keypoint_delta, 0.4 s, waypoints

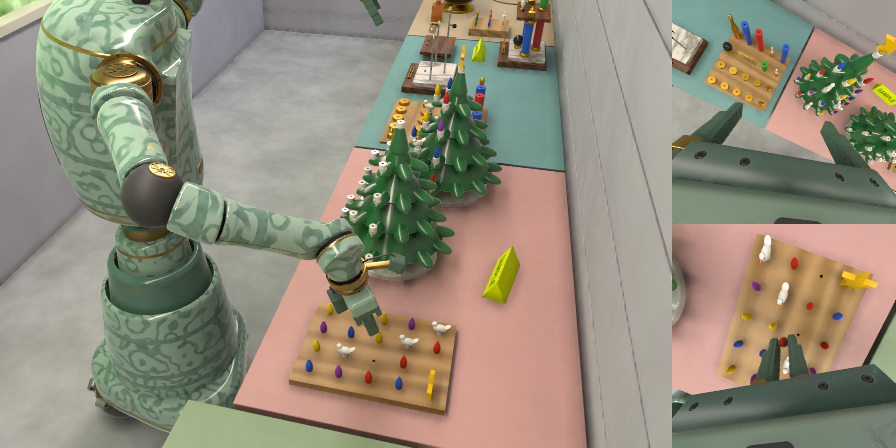R 58 813 808, 30 95 10, 32 1 -95, 12. L 100 497 1592, 50 87 -1, 0 -1 -100, 110. Base. Camera 901, 0 59 81, 100 1 0

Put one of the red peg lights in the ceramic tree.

R500472585470501519490501542
